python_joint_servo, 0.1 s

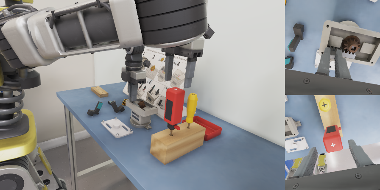R joints 112 57 -98 106 -76 97 -138, 419 -262 1105, 0 0 -100, 11 -99 0, 66. L joints 103 10 -113 94 102 -69 85, 412 -5 958, 0 0 -100, 11 -99 0, 11. Torso joints 455. Base. Camera 46 -682 1256, 49 80 -35, 86 -50 6
right.servo_j([1.959, 1.003, -1.710, 1.848, -1.320, 1.694, -2.410])
right.gripper.move(0.066)
left.servo_j([1.798, 0.173, -1.977, 1.639, 1.780, -1.200, 1.490])
left.gripper.move(0.011)
torso.move(0.455)
base.move(0.000, 0.000, 0.000)

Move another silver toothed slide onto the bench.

left.servo_j([1.802, 0.175, -1.972, 1.637, 1.785, -1.206, 1.485])
left.gripper.move(0.000)
